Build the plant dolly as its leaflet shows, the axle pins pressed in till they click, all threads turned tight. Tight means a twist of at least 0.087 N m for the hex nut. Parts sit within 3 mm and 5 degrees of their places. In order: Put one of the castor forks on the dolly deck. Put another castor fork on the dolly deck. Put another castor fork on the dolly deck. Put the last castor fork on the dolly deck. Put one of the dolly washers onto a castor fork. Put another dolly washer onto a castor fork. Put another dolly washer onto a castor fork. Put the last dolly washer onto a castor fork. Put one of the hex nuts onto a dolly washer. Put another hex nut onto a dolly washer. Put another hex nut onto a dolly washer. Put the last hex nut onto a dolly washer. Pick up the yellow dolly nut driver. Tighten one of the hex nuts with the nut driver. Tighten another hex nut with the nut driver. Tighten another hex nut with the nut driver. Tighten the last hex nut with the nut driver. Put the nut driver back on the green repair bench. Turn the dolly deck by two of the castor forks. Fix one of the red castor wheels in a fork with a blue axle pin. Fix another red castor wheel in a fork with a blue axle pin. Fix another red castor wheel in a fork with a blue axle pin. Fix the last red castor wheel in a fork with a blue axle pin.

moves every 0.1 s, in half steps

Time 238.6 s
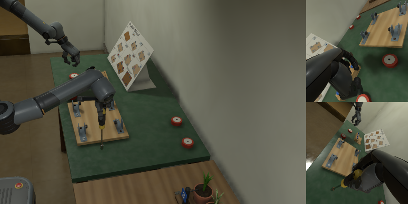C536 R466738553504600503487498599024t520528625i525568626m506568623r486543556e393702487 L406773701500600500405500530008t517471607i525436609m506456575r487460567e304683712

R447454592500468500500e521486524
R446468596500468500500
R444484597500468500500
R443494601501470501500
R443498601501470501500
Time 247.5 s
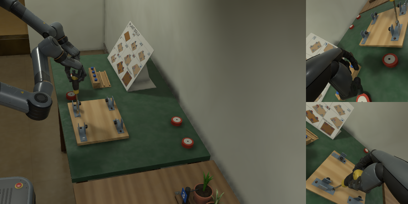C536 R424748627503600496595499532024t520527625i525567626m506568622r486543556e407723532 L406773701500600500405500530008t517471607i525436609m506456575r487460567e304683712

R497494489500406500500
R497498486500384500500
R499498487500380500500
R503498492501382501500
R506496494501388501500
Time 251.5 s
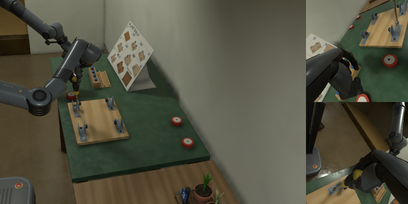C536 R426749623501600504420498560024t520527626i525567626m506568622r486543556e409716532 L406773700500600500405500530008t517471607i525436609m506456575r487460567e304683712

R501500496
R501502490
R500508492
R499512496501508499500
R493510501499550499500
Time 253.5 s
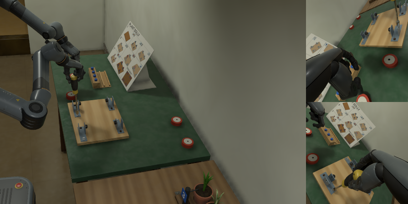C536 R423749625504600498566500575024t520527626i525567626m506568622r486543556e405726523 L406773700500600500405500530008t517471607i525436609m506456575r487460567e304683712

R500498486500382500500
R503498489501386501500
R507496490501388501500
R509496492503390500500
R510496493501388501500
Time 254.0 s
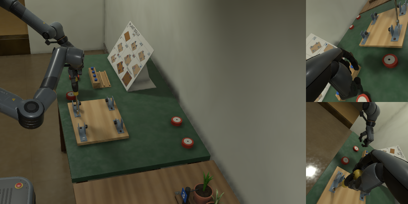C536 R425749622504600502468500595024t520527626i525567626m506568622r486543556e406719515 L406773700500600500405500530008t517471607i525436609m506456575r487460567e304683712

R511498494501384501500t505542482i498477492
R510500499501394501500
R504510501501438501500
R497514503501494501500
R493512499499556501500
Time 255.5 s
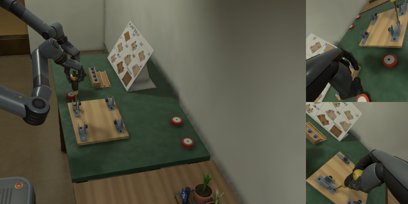C536 R424749627502600497594499534024t520527626i525567626m506568622r486543556e406727530 L406773701500600500405500530008t517471607i525436609m506456575r487460567e304683712

R500494506
R499490496499474499500
R496492487500418500500e501484421
R496496482500388500500
R497498483500380500500
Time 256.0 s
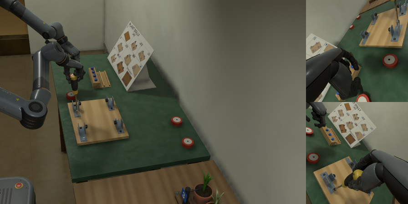C536 R423749625504600497564500577024t520527626i525567626m506568622r486543556e405725522 L406773700500600500405500530008t517471607i525436609m506456575r487460567e304683712

R502498487501382501500
R504498490501386501500
R507496490503390500500
R509496492503390500500
R510496493501388501500
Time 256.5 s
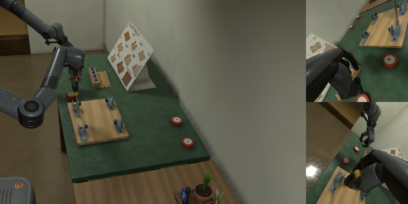C536 R425749622504600502466500594024t520527626i525567626m506568622r486543556e406718515 L406773700500600500405500530008t517471607i525436609m506456575r487460567e304683712

R510498496500384503500
R508498500503398503500
R504498501503442503500
R500498500
hold
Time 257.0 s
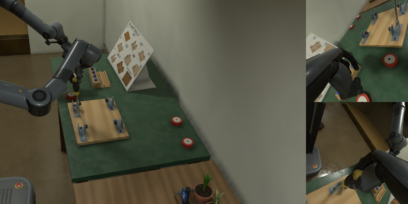C536 R427749622501600504420498561024t520527626i525567626m506568622r486543556e409716530 L406773701500600500405500530008t517471607i525436609m506456575r487460567e304683712

hold
hold
hold
hold
hold
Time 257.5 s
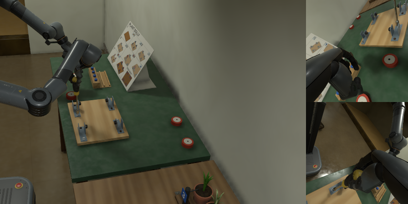C536 R426749622501600504421498561024t520527626i525567626m506568622r486543556e409716530 L406773701500600500405500530008t517471607i525436609m506456575r487460567e304683712

R500498500
hold
hold
R499500499
R497502497
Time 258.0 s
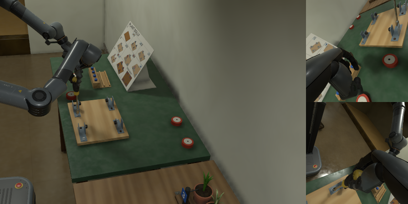C536 R426749622501600504421498561024t520527626i525567626m506568622r486543556e409716530 L406773701500600500405500530008t517471607i525436609m506456575r487460567e304683712

R497508497
R499514499500508500500
R494512500499548499500
R490512501499594499500
R489512503500610500500
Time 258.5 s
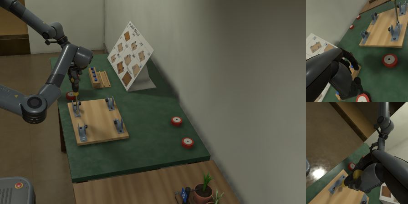C536 R425750622504600503455499590024t520527626i525567626m506568621r486543556e407718521 L405773701500600500405500530008t517471607i525436609m506456575r487460567e304683712

R490512504501608501500
R493512507501606501500
R494512511500604500500e487534493
R494512514499608501500e493546524
R497512514500614503500
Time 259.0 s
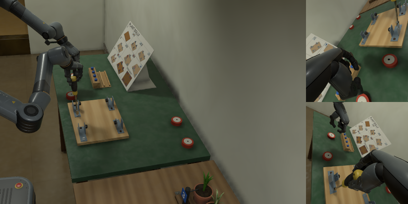C536 R423750625504600499550499587024t520527626i525567626m506568621r486543556e404724515 L406773701500600500405500530008t517471607i525436609m506456575r487460567e304683712

R503510514500620500500
R506508514499622499500
R506502511499598499500
R503496506499552499500
R500492497500494500500
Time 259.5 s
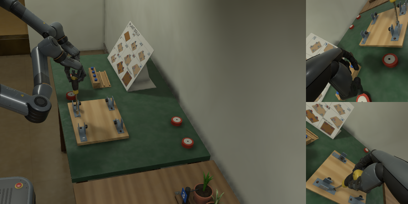C536 R424749628502600496596499527024t520527626i525567626m506568622r486543556e405728535 L406773701500600500405500530008t517471607i525436609m506456575r487460567e304683712

R497492489500434500500
R494496483500396500500
R496498482500382500500
R499498484500380500500
R504498487501382501500e496480456
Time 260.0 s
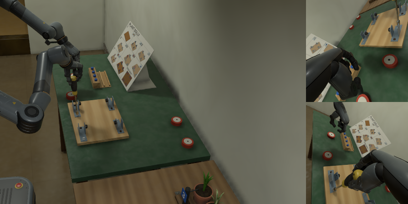C536 R423749624504600499531500595024t520527626i525567626m506568622r486543556e404725516 L406773700500600500405500530008t517471607i525436609m506456575r487460567e304683712

R507496490501386501500e504480490
R510496490503388500500
R510496490501388501500
R511498494501384501500
R510500499501392501500
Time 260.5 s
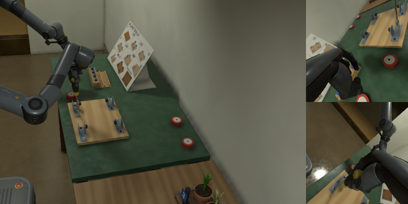C536 R426749621503600503442499581024t520527626i525567626m506568622r486543556e407720523 L406773700500600500405500530008t517471607i525436609m506456575r487460567e304683712

R504508501500434503500
R499514501499488501500
R493512499499550499500
R490512499500596500500
R490512501501612501500
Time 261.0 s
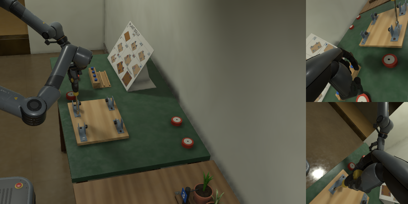C536 R425750622503600503448499585024t520527626i525567626m506568621r486543556e407721522 L405773701500600500405500530008t517471607i525436609m506456575r487460567e304683712

R491512506500612503500
R491512511499610501500
R491512514500610500500e489528494
R493512513500614500500e494536525
R498512513501618501500
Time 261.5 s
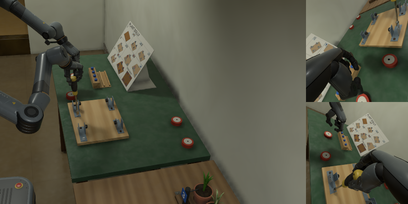C536 R423750625504600499556499583024t520527626i525567626m506568621r486543556e404726516 L405773700500600500405500530008t517471607i525436609m506456575r487460567e304683712

R503510514500620500500t506542482e509518584
R506506514500620500500e511504602
R504500513500586500500e506498581
R503492506499538499500
R500490494499476499500
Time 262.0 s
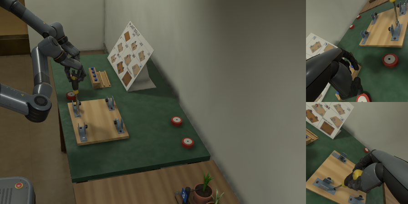C536 R424749628502600496596499526024t521527626i525567626m506567621r486543556e406727535 L406773701500600500405500530008t517471607i525436609m506456575r487460567e304683712

R494494486500418500500
R494498483500388500500e488502402
R497498483500380500500
R500498486501382501500
R503496489501386501500
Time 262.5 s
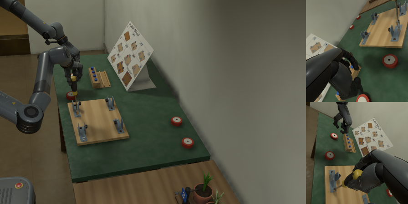C536 R423749623504600499526500597024t521527626i525567626m506567621r486543556e404725515 L406773700500600500405500530008t517471607i525436609m506456575r487460567e304683712

R507496490501390501500
R510496490501390501500
R510496493501388501500
R513498496501384501500
R510498499501400501500
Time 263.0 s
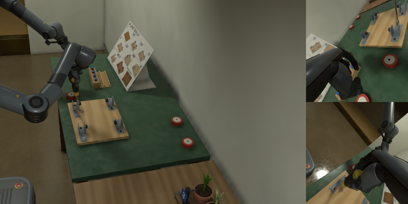C536 R426749621502600503431499572024t521527626i525567626m506567621r486543556e408718524 L406773701500600500405500530008t517471607i525436609m506456575r487460567e304683712

R504498501501444501500t503542482
R500498500501482501500
R497498497
hold
hold
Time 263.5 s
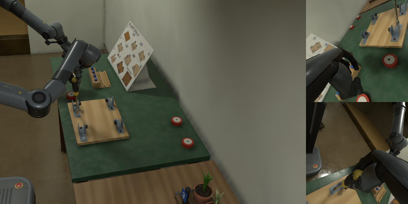C536 R426749621501600504420498561024t520527626i525567626m506567621r486543556e409717530 L406773700500600500405500530008t517471607i525436609m506456575r487460567e304683712

R500508500
R499516499500508500500
R496514499499550499500
R490512499497594500500
R487512501500612500500
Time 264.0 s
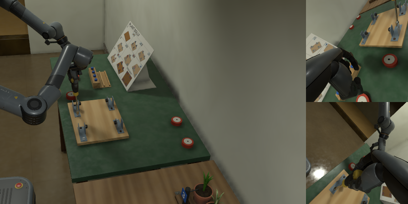C536 R425750622503600503446499584024t520527626i525567626m506567621r486543556e407720522 L405773701500600500405500530008t517471607i525436609m506456575r487460567e304683712

R489512506501612501500
R491512511501610501500e482522465
R494512514500610500500e489530494
R494512514500612500500
R497512514500616500500
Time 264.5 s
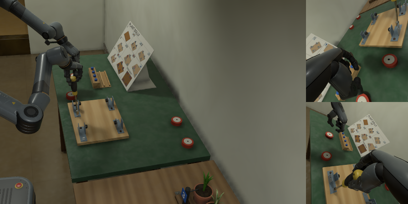C536 R422750625504600499554499584024t520527626i525567626m506567621r486543556e404725515 L405773701500600500405500530008t517471607i525436609m506456575r487460567e304683712

R503510514500620500500
R507506516500622500500
R504500513500592500500
R501494507499542499500
R500490497499480499500
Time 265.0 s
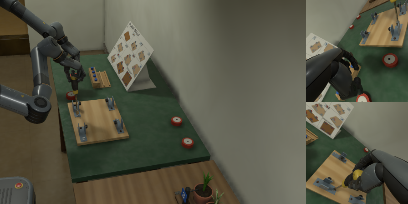C536 R423749628502600496596499528024t520527626i525567626m506568621r486543556e405729535 L406773701500600500405500530008t517471607i525436609m506456575r487460567e304683712

R496492487500422500500
R494496480500390500500e495482398
R497498480500380500500
R502498484500382500500
R504498487501386501500
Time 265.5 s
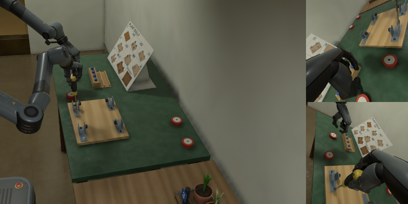C536 R423749624504600498538500593024t520527626i525567626m506568621r486543556e404724515 L406773700500600500405500530008t517471607i525436609m506456575r487460567e304683712

R507496490501390501500
R510496490501392501500
R511496492501390501500
R513498496501384501500
R511500500501394501500
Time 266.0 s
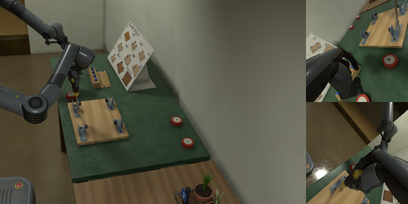C536 R426749621503600503432499574024t520527626i525567626m506568621r486543556e408718523 L406773700500600500405500530008t517471607i525436609m506456575r487460567e304683712

R506508500501438501500
R497512500500494503500
R492510497499556501500
R490512499499600499500
R489512503500614500500
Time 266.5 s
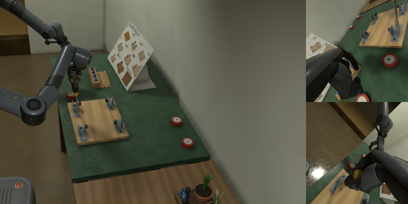C536 R425750622503600503450500586024t520527626i525567626m506568621r486543556e407719521 L405773701500600500405500530008t517471607i525436609m506456575r487460567e304683712

R489512508501612501500
R490512513501610501500e483524469
R491512514500610500500e489534500
R494512514500614500500
R498512516501618501500
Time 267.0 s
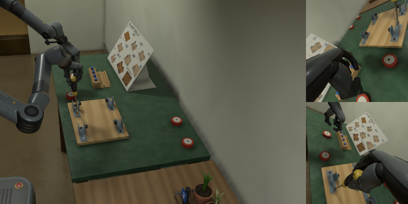C536 R422750625504600499558499582024t520527626i525567626m506568621r486543556e404725516 L406773700500600500405500530008t517471607i525436609m506456575r487460567e304683712

R503508517501620501500
R507506516500618500500
R503498511499582499500
R500492506
R499490496500468500500
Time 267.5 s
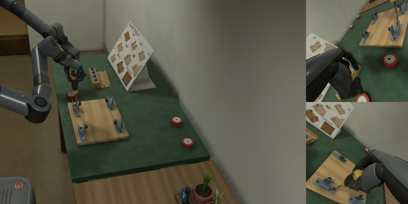C536 R423749628502600496596499526024t520527626i525567626m506568621r486543556e405729535 L406773701500600500405500530008t517471607i525436609m506456575r487460567e304683712

R496494484500414500500e502484414
R496498479500386500500e495480395
R497498480500380500500e491478408
R500496486501382501500
R504496490501388501500
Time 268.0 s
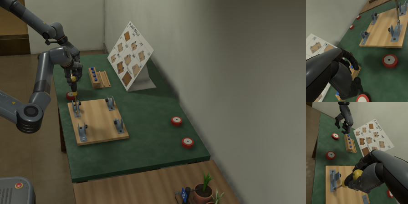C536 R423749623504600499524500597024t520527626i525567626m506568621r486543556e404723515 L406773700500600500405500530008t517471607i525436609m506456575r487460567e304683712

R507496490503390500500
R510496490501390501500
R511496492501388501500
R513498496501384501500
R510504499501404501500
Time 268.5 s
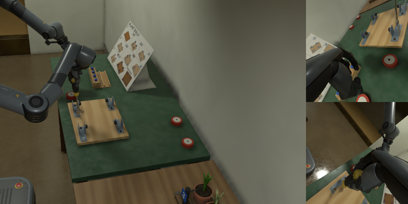C536 R426749621502600504429499571024t520527626i525567626m506568621r486543556e408718524 L406773700500600500405500530008t517471607i525436609m506456575r487460567e304683712

R503510503500448503500
R496512501499506501500
R490510499500568500500
R487512498500606500500
R489512503501614501500
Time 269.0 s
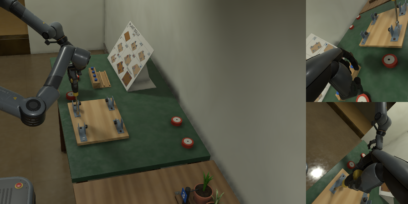C536 R425750622504600502454499589024t520527626i525567626m506568621r486543556e407719519 L405773701500600500405500530008t517471607i525436609m506456575r487460567e304683712

R490512510501612501500
R491512514500610500500e486520474
R491512514500610500500e491532506
R494512514501614501500
R498510516501620501500
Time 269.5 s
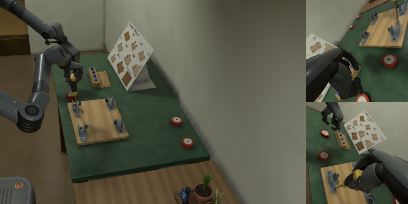C536 R422750625504600498561499579024t520527626i525567626m506568621r486543556e404725516 L405773700500600500405500530008t517471607i525436609m506456575r487460567e304683712

R504508516500622500500
R507504516501614499500
R503498511501572499500
R500492503499520499500
R497490491500456500500
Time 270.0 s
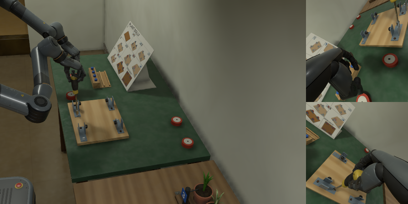C536 R423749628502600496595499532024t520527626i525567626m506568621r486543556e405728535 L406773701500600500405500530008t517471607i525436609m506456575r487460567e304683712

R494492486500406500500e498486409
R494498480500384500500e492482398
R497498483500380500500e491478414
R502498487501384501500e495472441
R506496489501388501500e502470470
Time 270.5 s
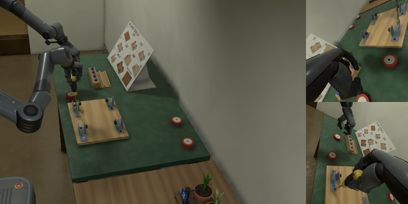C536 R423749623504600498530500596024t520527626i525567626m506568621r486543556e404723514 L406773700500600500405500530008t517471607i525436609m506456575r487460567e304683712

R509496489501390501500
R510496490503390503500
R511496494503388503500
R511498497501384501500
R508498500501412501500
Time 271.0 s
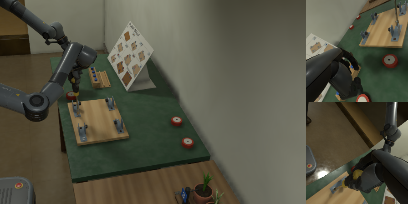C536 R426749621503600503433499574024t520527626i525567626m506568621r486543556e408717525 L406773700500600500405500530008t517471607i525436609m506456575r487460567e304683712

R501498501500458503500t506542482
hold
hold
hold
hold
